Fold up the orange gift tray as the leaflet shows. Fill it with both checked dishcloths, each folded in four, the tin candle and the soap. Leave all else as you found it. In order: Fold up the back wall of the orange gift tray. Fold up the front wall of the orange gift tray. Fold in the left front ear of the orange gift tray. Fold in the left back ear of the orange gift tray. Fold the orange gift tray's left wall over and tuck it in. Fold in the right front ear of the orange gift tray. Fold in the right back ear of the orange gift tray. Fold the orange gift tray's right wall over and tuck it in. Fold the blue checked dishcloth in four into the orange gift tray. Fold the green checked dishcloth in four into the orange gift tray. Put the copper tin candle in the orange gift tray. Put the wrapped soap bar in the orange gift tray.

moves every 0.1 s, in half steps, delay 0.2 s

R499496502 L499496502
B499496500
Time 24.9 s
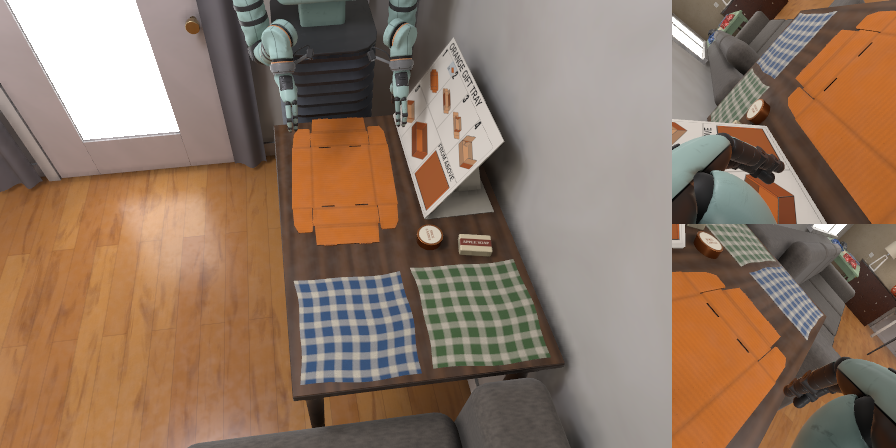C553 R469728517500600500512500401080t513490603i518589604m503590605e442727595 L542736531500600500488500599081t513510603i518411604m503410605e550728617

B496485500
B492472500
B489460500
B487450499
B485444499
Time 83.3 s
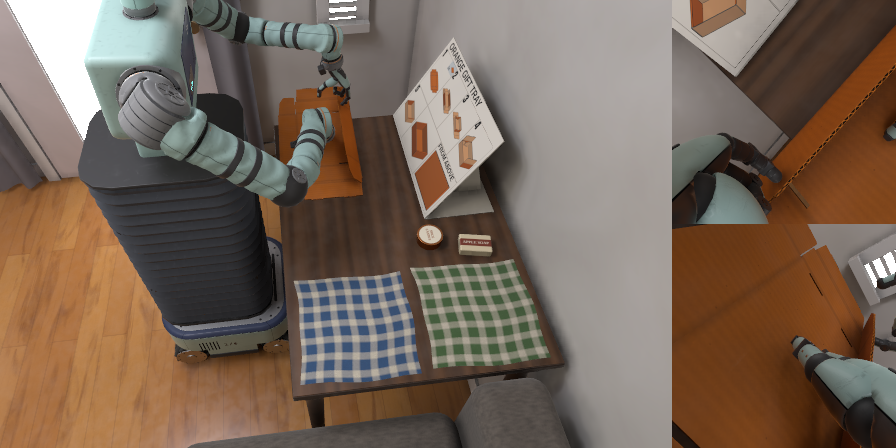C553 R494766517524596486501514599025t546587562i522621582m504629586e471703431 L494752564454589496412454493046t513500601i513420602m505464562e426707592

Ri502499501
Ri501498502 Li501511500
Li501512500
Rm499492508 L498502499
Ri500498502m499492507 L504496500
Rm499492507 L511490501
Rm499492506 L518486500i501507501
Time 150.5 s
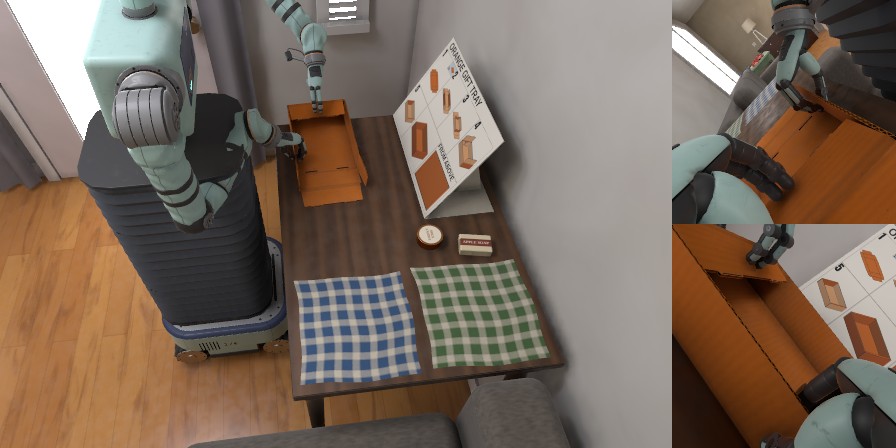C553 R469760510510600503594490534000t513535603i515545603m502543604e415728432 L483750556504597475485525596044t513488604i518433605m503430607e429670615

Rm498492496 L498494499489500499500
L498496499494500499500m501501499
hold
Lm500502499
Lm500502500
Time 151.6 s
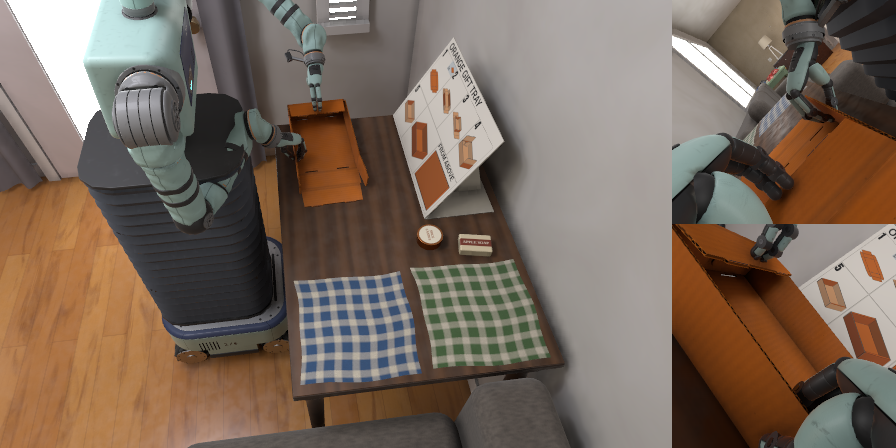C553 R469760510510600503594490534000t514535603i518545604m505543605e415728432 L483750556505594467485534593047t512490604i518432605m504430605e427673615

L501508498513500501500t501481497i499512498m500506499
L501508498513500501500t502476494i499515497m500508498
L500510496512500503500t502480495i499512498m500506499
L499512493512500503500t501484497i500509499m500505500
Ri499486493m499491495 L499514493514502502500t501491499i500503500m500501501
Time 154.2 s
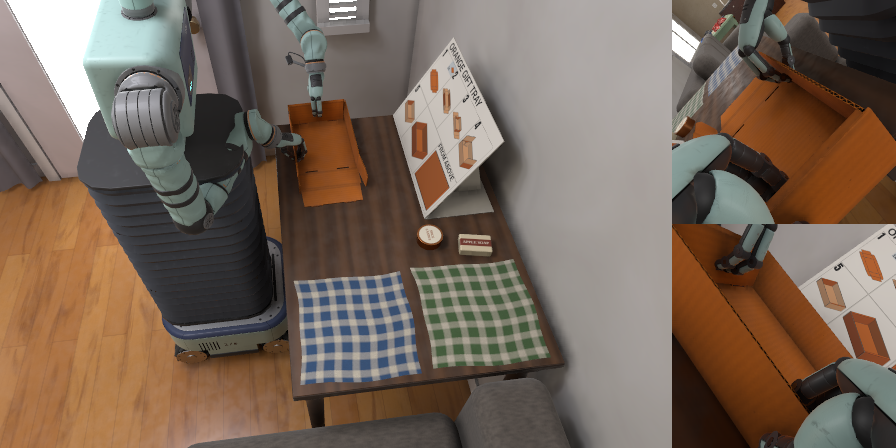C553 R469760509510599503594490534000t515535602i520545604m504543604e415728432 L482758559500600499484501599016t513473603i517445605m503444604e437666612

Ri501486493 Lt503477490i499519493
Ri502485492 L498506504
Lt503476489i499520492m500509497
L498504504500500500500
Rt500523488i498487494 L498502504498500499500
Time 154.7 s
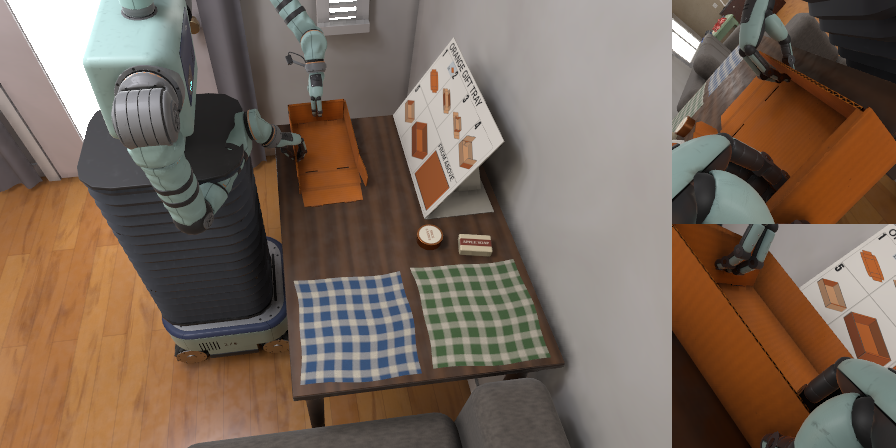C553 R469760510510599503593490534000t513535602i516545604m504543604e415728432 L482758559500600499484501599015t513472603i518446604m503444604e437666612

L496502503496500500500
L496500503494500499500
Ri502485492 L496498503494502499500
L497496501495502497500
R500504496 L498494499496500498500
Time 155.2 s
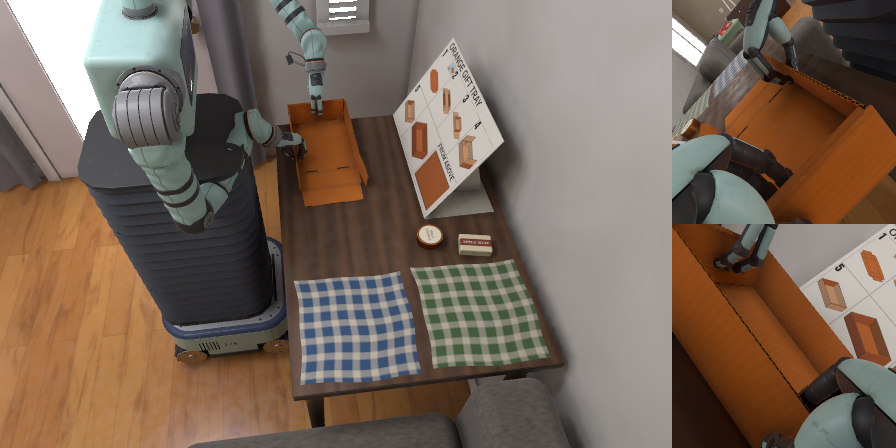C553 R469760510510600503593490534000t513535602i514545603m504543605e415728432 L482758559500600495484505599014t514472603i521446604m503445604e435667613

Rt500522488i500486493 L498494499496500500500
L498494499
hold
Ri502485492
hold
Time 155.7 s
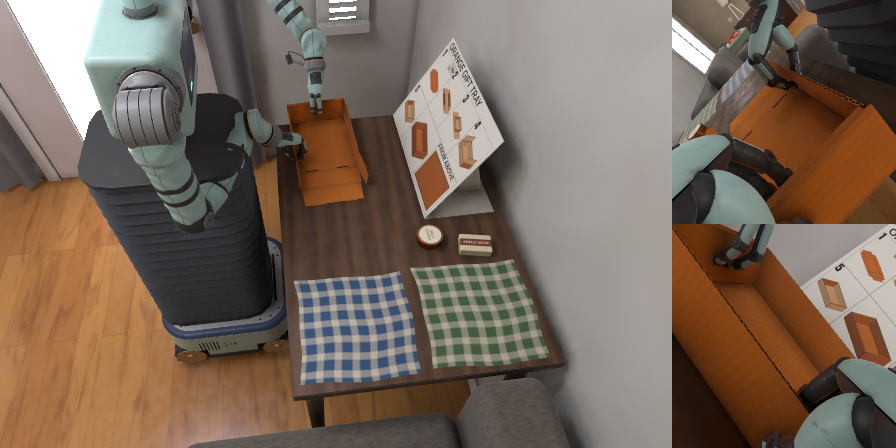C553 R469760510510600503593490534000t514535602i515545603m504543605e415728432 L482757559501600491484509598014t515473603i522447604m503446604e433668613

hold
R499506497t499522488i498487493
Ri497488494 L499496497502500501500t500483494i496514495m501505498
L498496495506500501500t500496499i499503499m500501500
Ri502484492m500490494 L499500493509500500500t500501500i501499500m500499500
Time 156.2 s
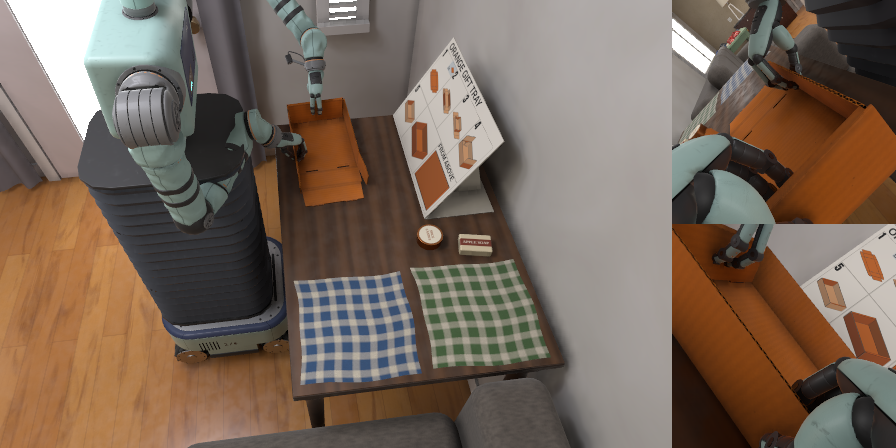C553 R469760510510599503594490534000t514535602i518545603m504543604e415728431 L482757559501600491484509598014t515473603i522447604m503446604e433668613

L500506491509500500500t500501500i501499500m500498500
L500510491508500502500t500499500i501500500m500499500
Ri500486493m502491495 L499516493510500502500t500498499i501500500
L500516496508500502500t498500500i496499500m500500501
L498510499i496499501m500498501
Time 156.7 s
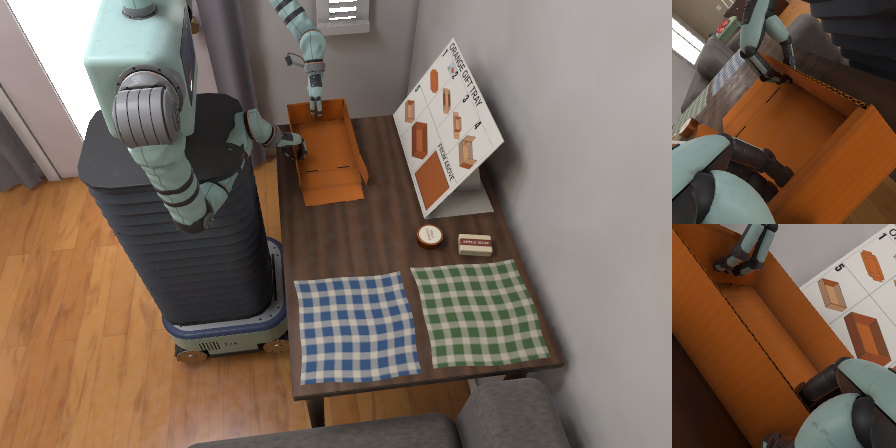C553 R469760510510599503593490534000t513536602i517546603m502543604e415728431 L482759558501600498484502599021t514477604i522445605m503444604e436667612

Ri499487494m499489494 Lt499492499i496503500m500501500
L498500504502500501500t501481495i498511497m500505498
L497498505t503472489i499518493m501510496
Ri496489494m503492496 L499498506t504470487i499521492m501511496
L499498506503500499500i499521492m501512496
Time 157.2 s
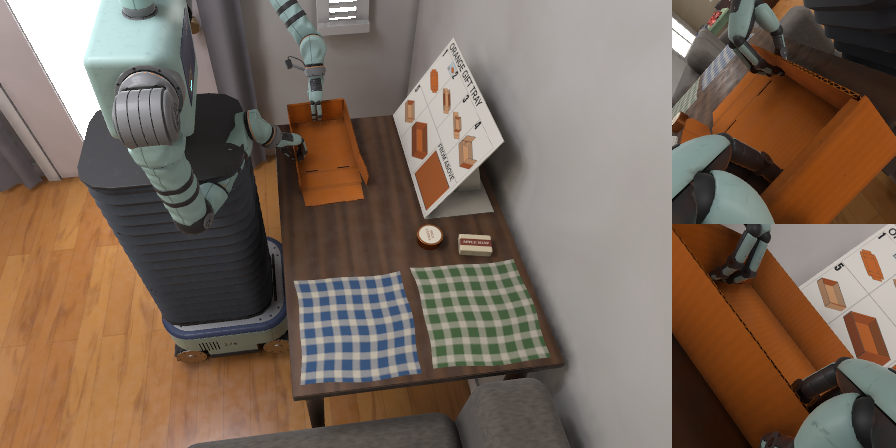C553 R469760510510599503594490534000t514535602i521546604m501543604e415728431 L482761558499600501483499599021t513476604i518443605m503442605e438667611

Lm500512496
Rt498521489i498486493m501490494 L498498504t503474488
L499498502502500501500t503474488i498519492m500510496
hold
Ri499486493m497488493
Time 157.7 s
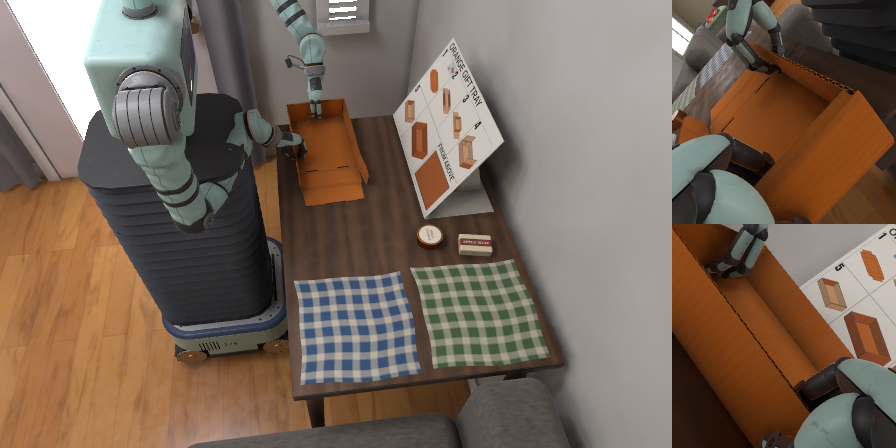C553 R469760510510599503594490534000t514536602i518546603m505544605e415728431 L482761560500600502483498599010t514470603i519448604m504448604e438667611

hold
hold
Rt499521489i500485493m498488493 Lt503477489i497515494m500506498
L497502496
L499508497
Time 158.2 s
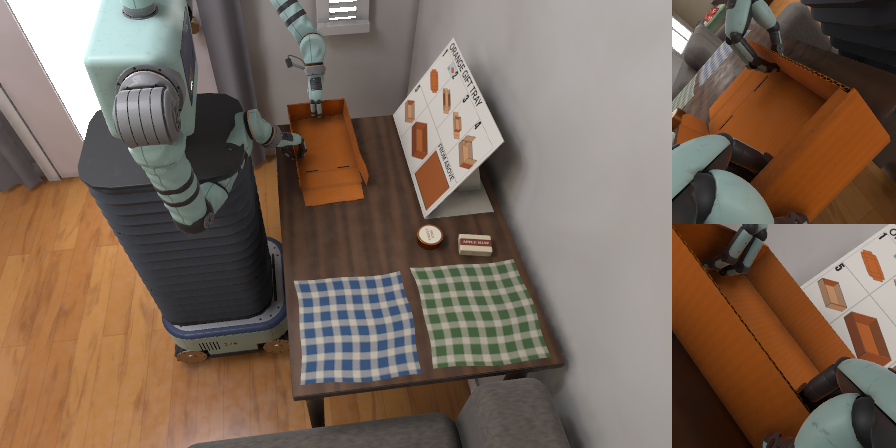C553 R469760510510599503593490534000t513536602i516546603m506544605e415728431 L482761560499600503483497599004t513467602i519451603m504450603e438666611

Ri496488494m500490494 L499512497i501517493m500507498
R498504499t499522489i494490495m501491495 L499512497
L501512498
R501506498i497486493m503491495 Lt504476488i503517492
Rt500520490i499484492 Lt505475488i503515494
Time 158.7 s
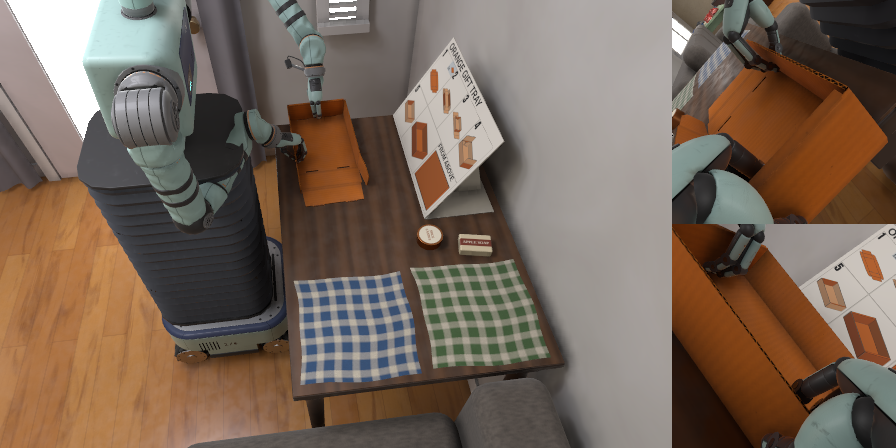C553 R469760510510599503594490534000t513536602i520546604m501543604e415728432 L481762560500600503483497599004t512468603i514452603m503451603e438667611

L501512498
hold
hold
L500500500498500499500
L499502502t502482493i498510496m500503499
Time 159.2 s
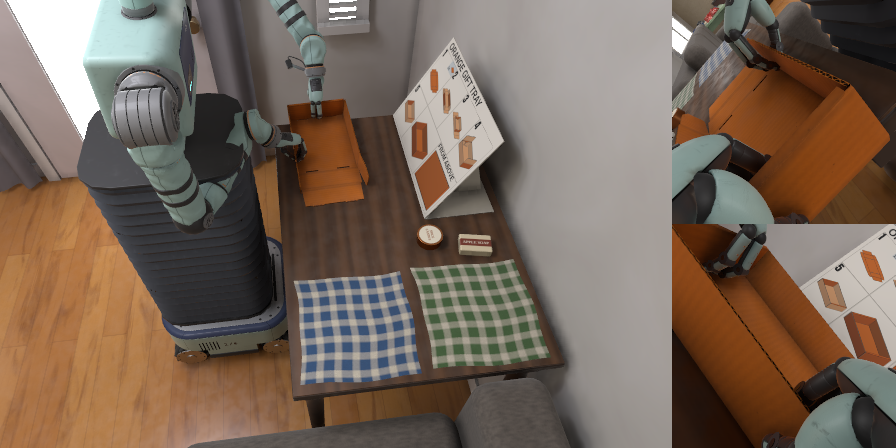C553 R468760510510599503593490534000t513536602i517546604m503544605e415728432 L482762560500600503483497599004t513468603i520452604m503452603e438667611

L497504501t500494498i499504499m500502499
L497498501t500501500i500501500m500500499
L497496501t500501500i500500499
Rm501489494 L498496499i500501499
L498492499i500501499m500500499
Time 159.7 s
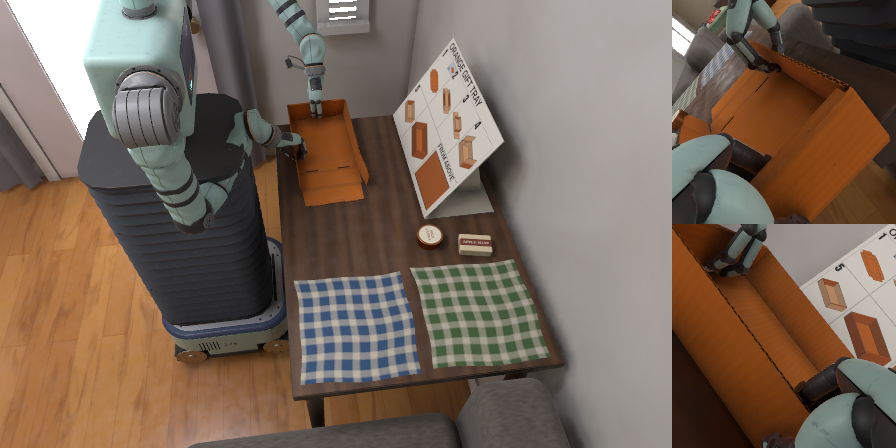C553 R469760510510599503593490534000t513536602i517546604m503544605e415728432 L482762560500600502483498599007t513469603i520451605m503450604e437667611

R500504496 L499490497t500503500i500498500m500497500
Lt500508500i500493500m500493501
Rm498488492 Lt500510501i500491501m500492502
Lt500507501i498494501m500496502
Li498498501
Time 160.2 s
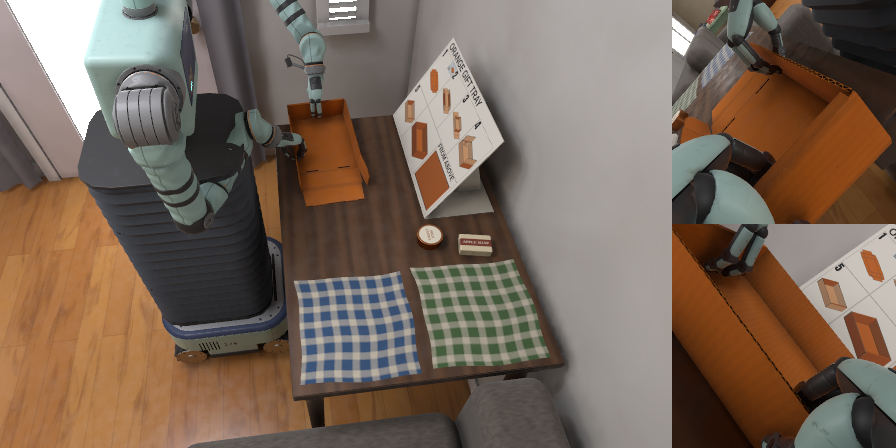C553 R469760510510599503594490534000t513536602i517546604m507544605e415728432 L482761560500600502483498599016t513474603i520446604m503445604e437666612

R500506496t501521489m501490494
Lt500499500m500501500
L501498498497500501500i500501500
Lt500490498i500506498m500503499
L501500498497500501500t500498500i500503500m500503500
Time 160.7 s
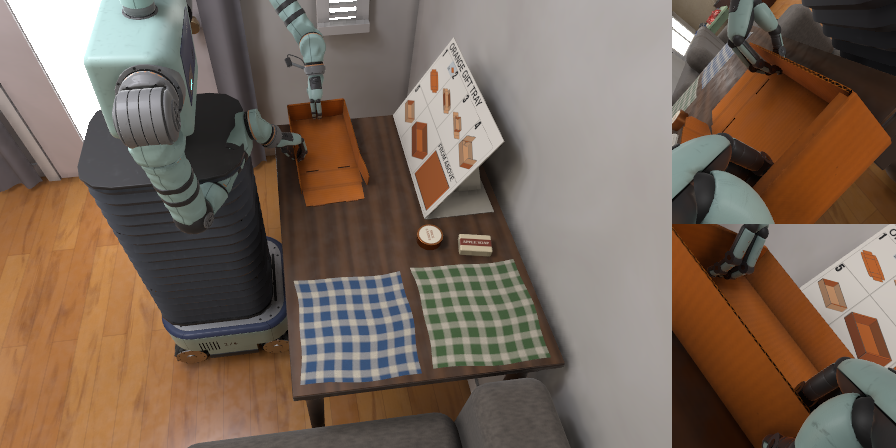C553 R469760510510599503593490534000t512536602i517546604m503544604e415728431 L482761560500600502483498599024t513479604i518442605m503443605e437666612

Lt500497500i500504500m500505500
Lt500499501i500502501m500504500
Li500504500m500505500
Lt500497500i500505500m500505500
Lt500496500i500505500m500505500
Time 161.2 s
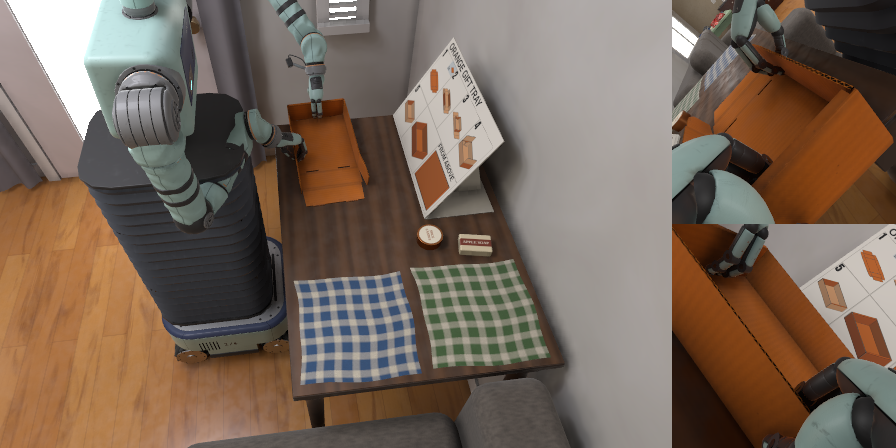C553 R469760510510599503593490534000t512536602i517546604m503544604e415728432 L482761560499600500483500599014t513474604i518447605m503448605e437667612

Lt500496500i500505500m500500499
Lt500496500i500500499m500499499
Lt500495498i499505498m500504498
Lt501484493i499513494m501508497
Lt503474487i498521491m501512495
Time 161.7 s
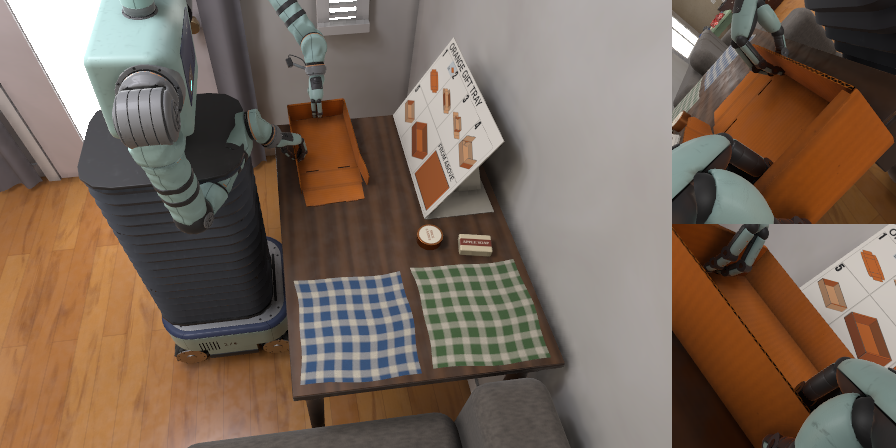C553 R469760510510599503593490534000t512536602i517546604m503544604e415728432 L482761560499600500483500599008t513470605i518451606m503450605e437667612

Lt504472486i499521490m501512495
Li498520490
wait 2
R499504493 L500496496
R501502478 L501496483
R503500464 L503496466
R504498453 L503496455
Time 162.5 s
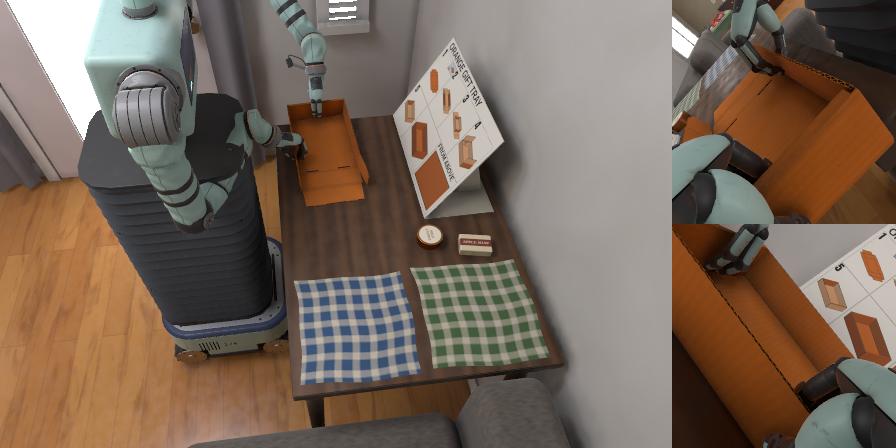C553 R469760509510599503593490534000t512536602i517546604m503544604e415728431 L482761560499600500483500599004t513469604i517453605m504453605e437667612

R505500447 L503496451
R504500444 L505496447
R503500442t501520490i499484492e500494447 L505496443
R505500438 L506498441
R507500437 L506496439
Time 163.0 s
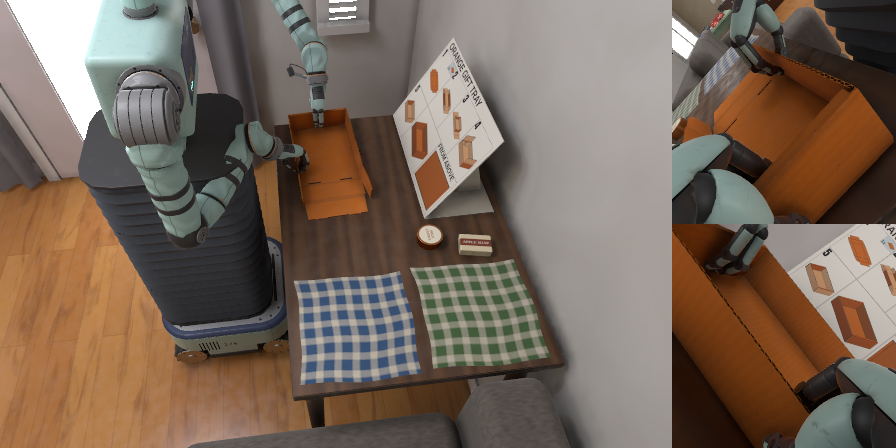C553 R470760497509600503594490534000t512536602i517546604m503544605e413728421 L484761547499600500483500599004t513469604i517453605m504453605e443668608

R505500436 L505496438
R505500438i496486493 L505496438
R506500439e503484442 L506496441
R506500441i497485492e505480443 L506496441
R504500444i500483491m502489494e499480449 L506496445
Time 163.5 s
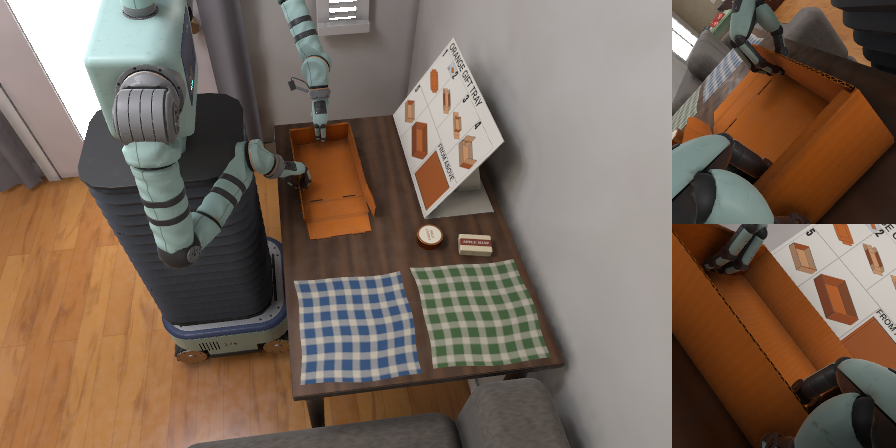C553 R472760480509600503594490534000t513536602i518546604m503544604e412725406 L486761531499600500483500599004t513469604i517453605m504453605e455667599

R504500449e498480453 L505496452
R504500453e500480458 L502496457
R503500461 L502496463
R500500476 L501496478
hold
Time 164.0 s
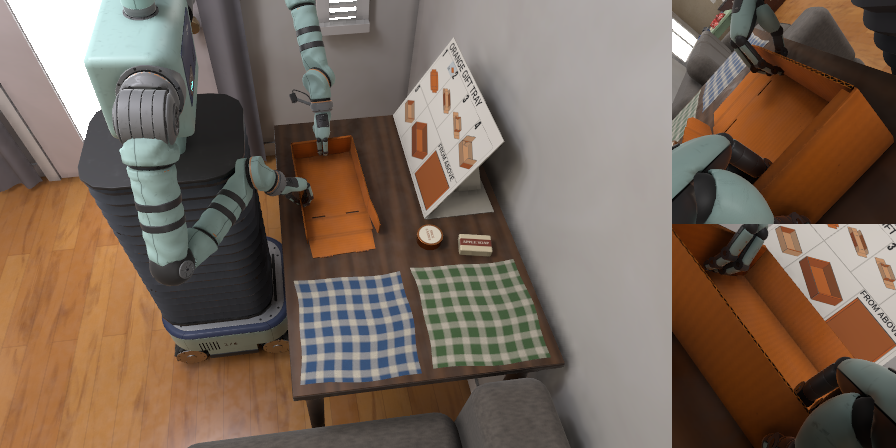C553 R474760467509600503593490534000t513536602i517546604m501544604e413720393 L487761517499600500483500599004t513469604i517453605m504453605e465664586

hold
hold
R498498499t500510496i500491496m502494497 L499498502
R499498497t501500500i500499500m500499500 L499500502
R499496493t500499500i500501500m500501500 L497502501
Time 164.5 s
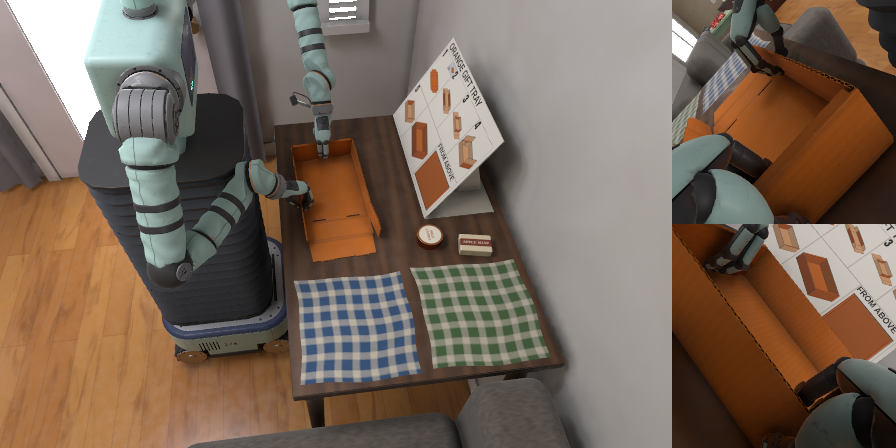C553 R474760465510600503594490534000t513536602i517546604m501544604e412718390 L488761515499600500483500599004t513469604i518453605m504453605e467663583

R499492488501500498500t499500500 L496502503i499519491m500511494
R499490479503498495500t499500499
R500488471504494491500
R501486470506494487500t499494500i500506500m499507499
R502484468507494485500t499494501i500505500m499508499
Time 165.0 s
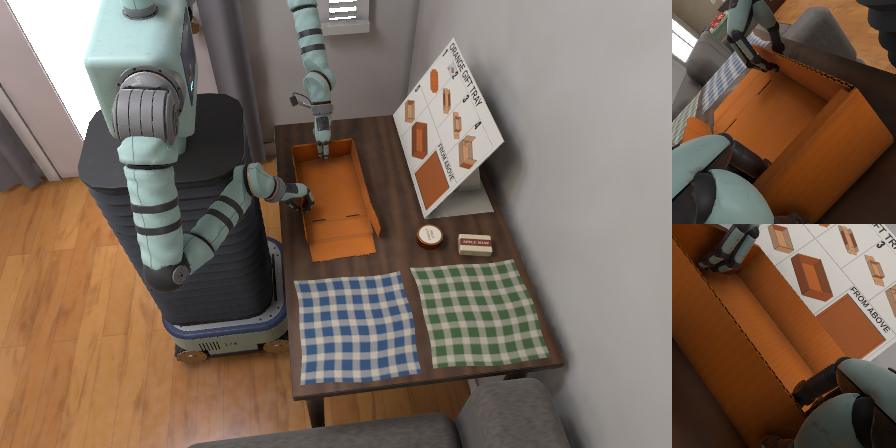C553 R474759462511599504593488535001t513534603i517549604m501546605e412716387 L488761515500600500483500599004t513469604i517453605m504453605e467664583

R503486466507492485500t500488502i500512501m500512500
R503486466507492485500t500494502i500506501m501506501
R502486468508492484500t500490501i500509501m502508501
R503486470508492482500t500495501i500503501m502503501
R505486471510490483500t500491500i500508500m502508500
